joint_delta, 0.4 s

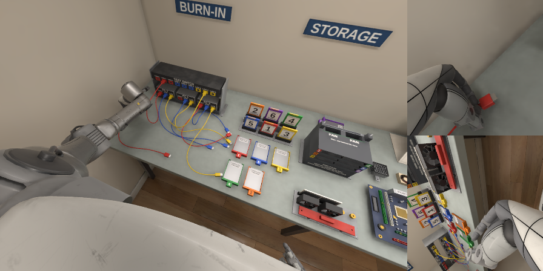R joints -53 13 3 121 105 -44 56, 230 -223 89, 62 72 31, 49 -4 -87, 9, tips 16 33 135, 16 68 135, 7 47 80, -11 44 71. L joints 23 42 -20 56 10 -68 87, 604 668 29, 0 0 -100, -22 -97 0, 0, tips 18 -43 123, 19 -59 123, 7 -49 69, -11 -47 61. Torso joints 912. Base. Head 22 55. Camera 119 29 756, 53 21 -82, 38 -93 0

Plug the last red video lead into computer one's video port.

R500500500500500500500499t500500499i500500500m500500500r500500500 L498507533589488390527501t501493497i501506497m500500500r500500500 B500500500
